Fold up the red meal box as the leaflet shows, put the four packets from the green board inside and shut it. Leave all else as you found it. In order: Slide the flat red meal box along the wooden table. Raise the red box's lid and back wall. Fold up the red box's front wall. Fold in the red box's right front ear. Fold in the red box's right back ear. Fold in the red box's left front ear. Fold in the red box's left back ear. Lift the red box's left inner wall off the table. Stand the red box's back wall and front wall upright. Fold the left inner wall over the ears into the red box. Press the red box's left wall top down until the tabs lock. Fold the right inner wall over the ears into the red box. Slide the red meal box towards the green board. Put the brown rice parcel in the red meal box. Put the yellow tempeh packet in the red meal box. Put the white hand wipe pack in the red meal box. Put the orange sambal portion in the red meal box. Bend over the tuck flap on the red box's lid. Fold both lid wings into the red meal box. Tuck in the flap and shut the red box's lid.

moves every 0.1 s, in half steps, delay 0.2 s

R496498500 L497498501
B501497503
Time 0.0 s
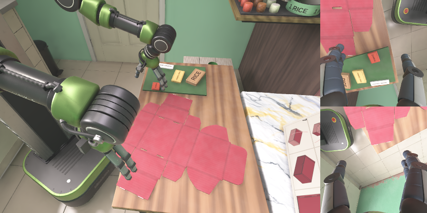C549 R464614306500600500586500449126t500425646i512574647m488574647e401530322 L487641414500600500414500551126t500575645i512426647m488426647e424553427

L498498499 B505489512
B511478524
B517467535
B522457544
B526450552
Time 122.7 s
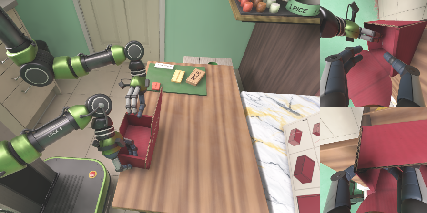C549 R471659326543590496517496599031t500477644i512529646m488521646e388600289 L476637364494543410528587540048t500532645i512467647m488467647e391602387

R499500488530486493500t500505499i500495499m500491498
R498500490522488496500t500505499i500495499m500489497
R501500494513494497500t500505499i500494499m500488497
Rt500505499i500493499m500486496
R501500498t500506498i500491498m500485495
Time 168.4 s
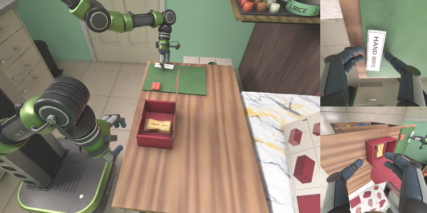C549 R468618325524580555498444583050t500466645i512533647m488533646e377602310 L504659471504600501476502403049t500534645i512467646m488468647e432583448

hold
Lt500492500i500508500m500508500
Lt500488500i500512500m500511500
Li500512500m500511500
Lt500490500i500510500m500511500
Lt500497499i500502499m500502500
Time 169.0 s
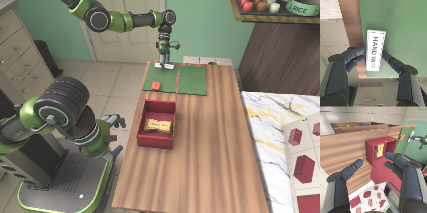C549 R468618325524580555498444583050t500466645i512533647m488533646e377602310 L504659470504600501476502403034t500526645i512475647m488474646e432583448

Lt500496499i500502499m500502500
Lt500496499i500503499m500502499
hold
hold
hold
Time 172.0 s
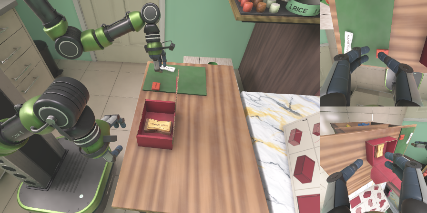C549 R468618325524580555498444583050t500466645i512533647m488533646e377602310 L499634427524596516483521404018t500518645i512483646m488482646e407599424

L491490329474496498500t500499500i500501500m500501500
L493494330473496500500t500501501i500499500m500501501
L495500331478498500500t500499500i500501500m500501500
L495508334484498501500t500499500m500501500
L499520353t500501500i500499500
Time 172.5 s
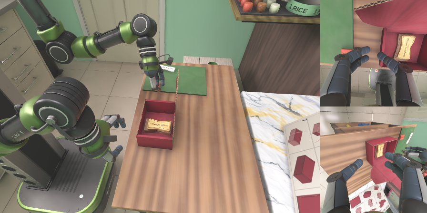C549 R468618325524580555498444583050t500466645i512533647m488533646e377602310 L497631391526597502487505401017t500517645i512484646m488483646e402600418

L501526388
L501520437
hold
hold
hold
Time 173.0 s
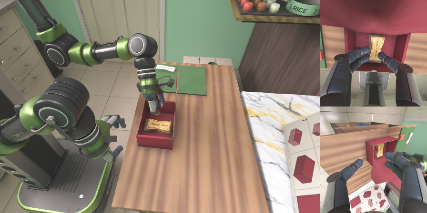C549 R468618324524580555498444583050t500466645i512533647m488533646e377602310 L497635367525597498487501401018t500518645i512483646m488483646e405599412

L494494533500500500500t500506500i500494500m500494500
L494488569502500501500t500514500i500486500m500485500
L495490614507500499500t500514500i500485500m500485500
L498496645513502500500i500489500
L502502663518502500500i500495500m500495500
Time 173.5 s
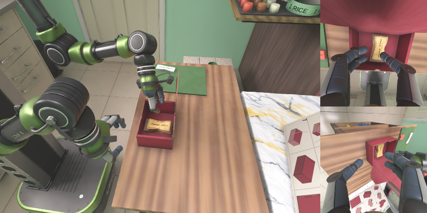C549 R468618325524580555498444583050t500466645i512533647m488533646e377602310 L497634372526597497487501401034t500526645i512475646m488475646e404600413

L506506667519504503500
L510512669520504506500
L513518668519506507500
L518526667516506508500
L521530666513506509500
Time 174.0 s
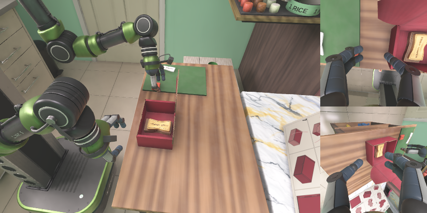C549 R468618325524580555498444583050t500466645i512533647m488533646e377602310 L498636406524597508485512402048t500533645i512468646m488468646e403600419

L523534665509506509500
L523534665506508510500
L523536665503508511500
L523534662499508511500
L520530645
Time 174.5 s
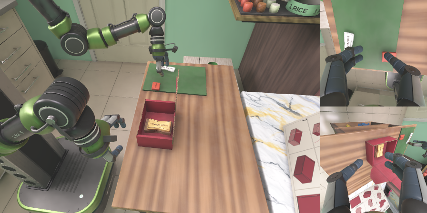C549 R468618325524580555498444583050t500466645i512533647m488533646e377602310 L503642441519597513479517404048t500533645i512468646m488468646e412597427

L516522618499504506500
L509514574
L504504536502500501500
hold
hold
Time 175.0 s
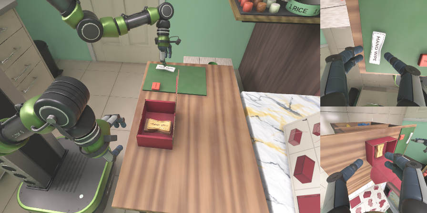C549 R468618325524580555498444583050t500466645i512533647m488533646e377602310 L507648466514598512475515404048t500533645i512468646m488468646e424590440

hold
hold
hold
L497510496495502504500
L496522495492504512500
L496538494486506518500
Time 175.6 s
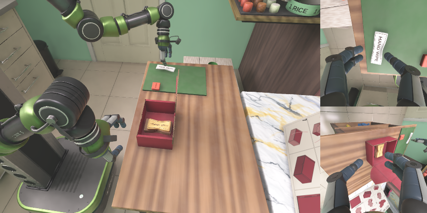C549 R468618325524580555498444583050t500466645i512533647m488533646e377602310 L507648467514598512475515404048t500533645i512468646m488468646e424589441

L496548494485508520500
L496552495486506515500
L495544497489504508500
L496528498494500504500
hold
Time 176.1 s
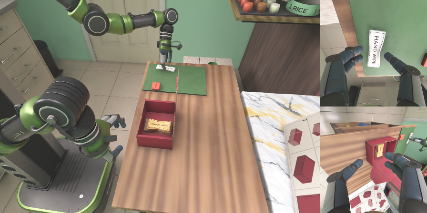C549 R468618325524580555498444583050t500466645i512533647m488533646e377602310 L506656466504600504470505405048t500533645i512468646m488468646e432584444

hold
Lt500501501
hold
hold
Lt500493500i500508500m500508500
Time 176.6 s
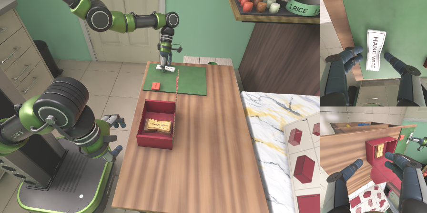C549 R468618325524580555498444583050t500466645i512533647m488533646e377602310 L506659465502600500470501405048t500533645i512468646m488468646e435581446

Lt500488500i500512500m500512500
Li500512500
Lt500488500i500512500m500512500
Lt500488500i500505500m500505500
Lt500494500i500505500m500505500
Lt500493499m500504500
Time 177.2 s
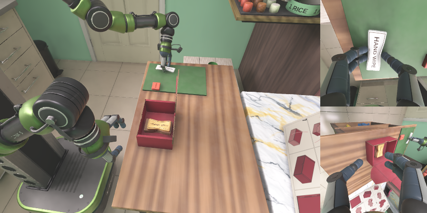C549 R468618324524580555498444583050t500466645i512533647m488533646e377602310 L506659465502600500470500405029t500526646i512480647m488479646e435581446

Lt500492499
Lt500493498i500502499m500502499
Li500502499
Lt500493498m500501499
hold
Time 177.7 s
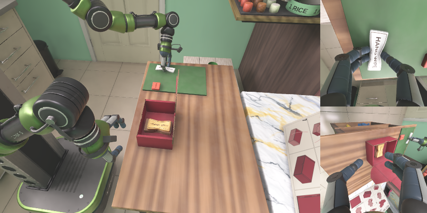C549 R468618325524580555498444583050t500466645i512533647m488533646e377602310 L506659465502600500470500405024t500525647i512483647m488483647e435581446

hold
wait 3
L498502504
L498498504
L498490504
L497480501
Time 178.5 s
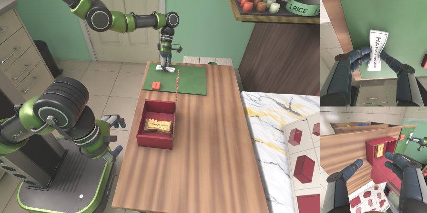C549 R468618325524580555498444583050t500466645i512533647m488533646e377602310 L506659465502600500470501405022t500523646i512484646m488483646e435581446

L496468494504500497500
L496458482505500494500
L495454470510500489500
L493452465511502488500
L491456464511502488500
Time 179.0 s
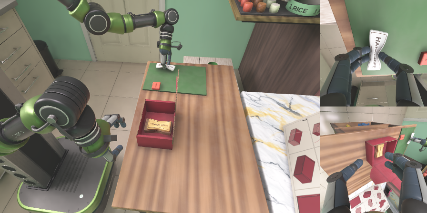C549 R468618325524580555498444583050t500466645i512533647m488533646e377602310 L506654464504600502470503405019t500520645i512484646m488483646e432584444

L493460470507500490500
L494472477506500492500
hold
L496492494501500498500
hold
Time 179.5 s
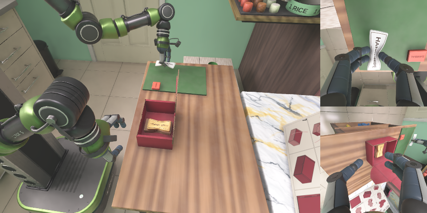C549 R468618325524580555498444583050t500466645i512533647m488533646e377602310 L505647459511599508470511405019t500520645i512484646m488483646e424590438

hold
hold
L495490475
L490482445
L484472409502498496500
L480466386504496493500
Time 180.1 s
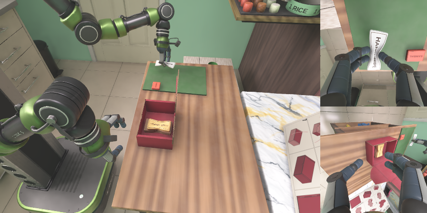C549 R468618325524580555498444583050t500466645i512533647m488533646e377602310 L505646457512599509470512405019t500520645i512484646m488483646e423591437

L476462371503492490500
L476460366501492489500
L476460366499490488500
L476464366495490488500
L479468366492490489500
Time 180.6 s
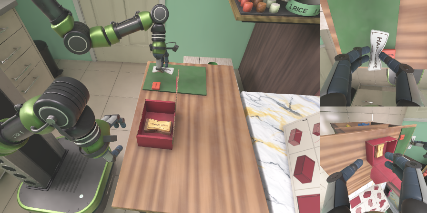C549 R468618325524580555498444583050t500466645i512533647m488533646e377602310 L501639435516598511474515405019t500520645i512484646m488483646e414597427

L482474365488490489500
L487482363485490490500
L490490362482490491500
L492494361480492494500
L494494362479494496500
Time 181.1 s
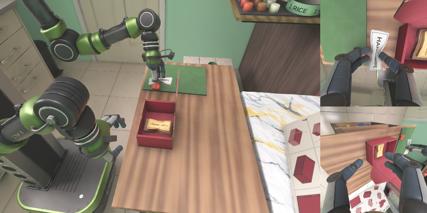C549 R468618325524580555498444583050t500466645i512533647m488533646e377602310 L498633407523597508483512402019t500520645i512484646m488483646e405600420

L496498363483496498500
L497504366
L498516382
L499526405
L499544441
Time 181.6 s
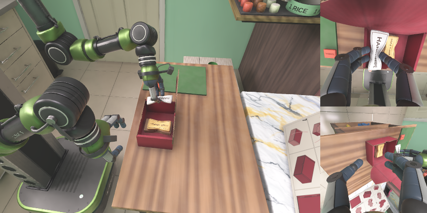C549 R468618325524580555498444583050t500466645i512533647m488533646e377602310 L497633378525597498487501401019t500520645i512484646m488483646e403600415

L499558470
L499570493
L500572500
L499564502
L497552501
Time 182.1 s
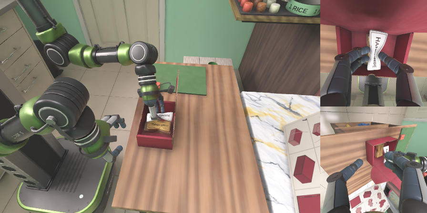C549 R468618325524580555498444583050t500466645i512533647m488533646e377602310 L497642365525597497487500401019t500520645i512484646m488483646e404600412

L497534501
hold
hold
hold
hold
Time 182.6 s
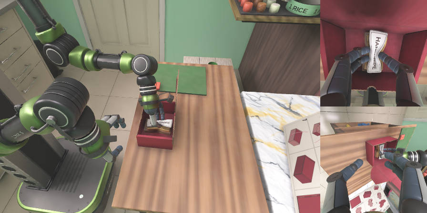C549 R468618325524580555498444583050t500466645i512533647m488533646e377602310 L497652365525597497487500401019t500520645i512484646m488483646e403600412

Lt500499500i500500499m500499500
Lt500506500i500493500m500493500
Lt500513500i500485500m500485500
Lt500515500i500483500m500484500
Li500487500
hold
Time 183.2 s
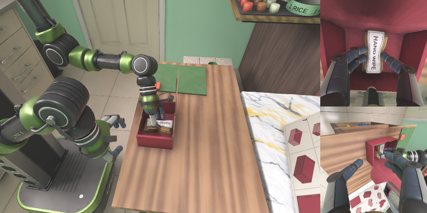C549 R468618325524580555498444583050t500466645i512533647m488533646e377602310 L497652365525597497487500401035t500527645i512475646m488475646e403600412

hold
hold
L497484501
L495460502
L495436502
L493424501
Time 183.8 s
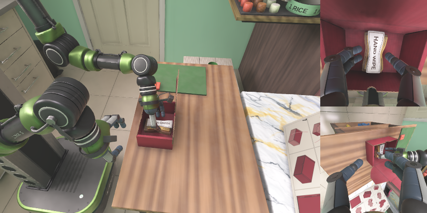C549 R468618325524580555498444583050t500466645i512533647m488533646e377602310 L497652365525597497487500401052t500535645i512466646m488466646e403600412

L490420520
L482418552
L479432584501488503500
L480458604503468508500
L485484607504446513500
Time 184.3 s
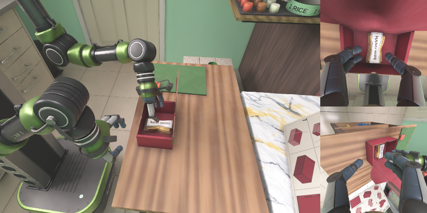C549 R468618325524580555498444583050t500466645i512533647m488533646e377602310 L496638368526597497487500401052t500536645i512466646m488466646e403600413

L488500602504428518500
L490504594503418517500
L491504592501412516500
L491506592497412514500
L491508592495410513500
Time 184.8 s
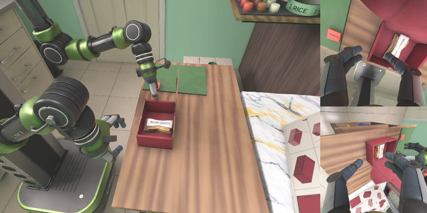C549 R468618325524580555498444583050t500466645i512533647m488533646e377602310 L493633389516599506524502403053t500536645i512466646m488466646e397601417

L493514593493410510500
L497520593492410507500
L501528590491412504500
L504536588488412501500
L506540584489420499500
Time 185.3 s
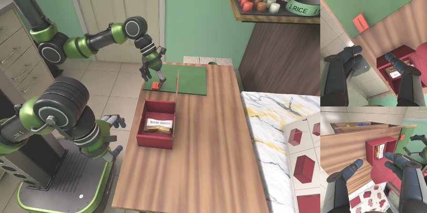C549 R468618325524580555498444583050t500466645i512533647m488533646e377602310 L491635409502600508577503437053t500536645i512466646m488466646e393602419

L507538578491438495500
L505530561495460497500
L502518535
L499508515501492498500
hold
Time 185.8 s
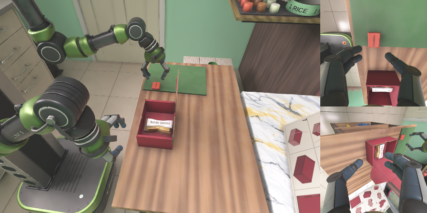C549 R468618325524580555498444583050t500466645i512533647m488533646e377602310 L493643425499600500599501483053t500536645i512466646m488466646e391602421

hold
L498498499
L500500500500500500500
L499514502
L499530506
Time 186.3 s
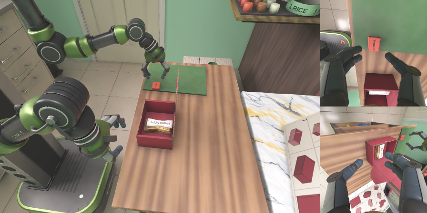C549 R468618325524580555498444583050t500466645i512533647m488533646e377602310 L493644427500600500599500487053t500536645i512466646m488466646e390602421

L498552508500498500500
L497566510
L496566507
L498556504
L499536502
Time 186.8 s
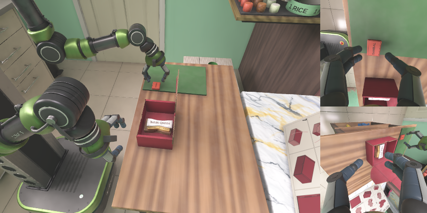C549 R468618325524580555498444583050t500466645i512533647m488533646e377602310 L493652428500600500599500488053t500536645i512466646m488466646e390602421

hold
hold
hold
hold
Lt500492500i500508500m500508500
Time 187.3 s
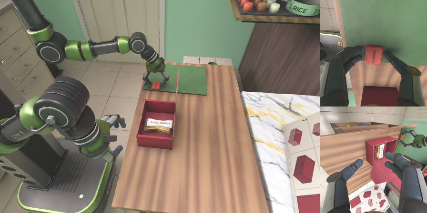C549 R468618325524580555498444583050t500466645i512533647m488533646e377602310 L493659429500600500599500488052t500536645i512466646m488466646e390603421

Lt500488500i500512500m500512500
Lt500488500
Lt500495500i500503500m500503500
Lt500497499i500501500m500501500
Lt500495498i500502499m500503499
Li500503499
L498500499t500494499i500505499m500506499
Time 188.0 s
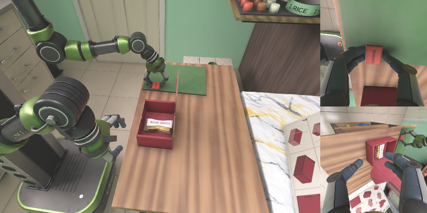C549 R468618325524580555498444583050t500466645i512533647m488533646e377602310 L493659429500600500599500488037t500527646i512473647m488474647e389603421

L498496499
L498492499i500505499
L498484499
L498476499
L500460500
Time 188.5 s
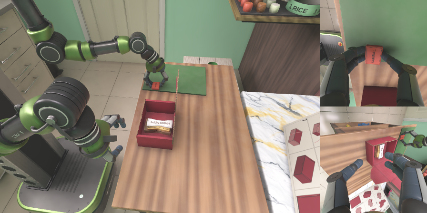C549 R468618325524580555498444583050t500466645i512533647m488533646e377602310 L493659429500600500599500488035t500526645i512474646m488474647e389603421

L499438502
L499420502
L497412501
L498426499
L498452499
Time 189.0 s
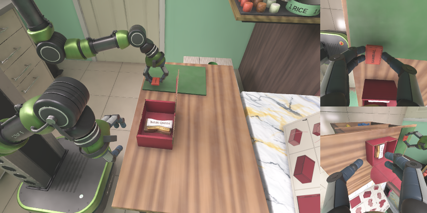C549 R468618325524580555498444583050t500466645i512533647m488533646e377602310 L493650429500600500599500488034t500526646i512474646m488475647e390602421

hold
hold
hold
hold
L497482480502516501500
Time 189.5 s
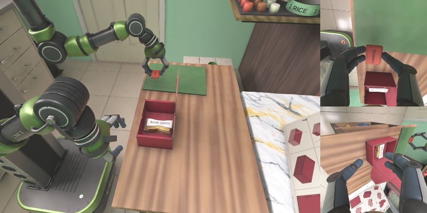C549 R468618325524580555498444583050t500466645i512533647m488533646e377602310 L493640429500600500599500488034t500526646i512474646m488475647e391602421

L494466459505532503500
L493458440508552502500
L491460430511566501500
L492468424512576499500
L496476419510580498500
L500484417509580496500
